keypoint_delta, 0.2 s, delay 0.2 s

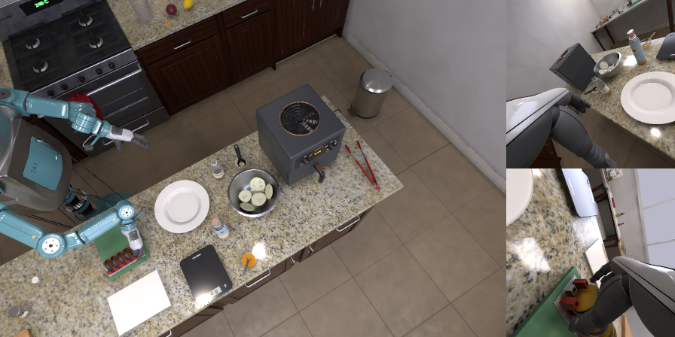R -639 1365 265, -41 88 -25, 53 0 -85, 50, tips 15 2 125, 15 92 126, 6 43 73. L -606 1119 655, 0 100 0, -99 0 -12, 96, tips 15 12 123, 21 -106 124, 4 -106 125. Base. Camera 1418, -7 90 43, 100 8 0

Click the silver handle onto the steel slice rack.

R500472500497500504502500496t500500500i500500500m500500501 L500500500 B500500500
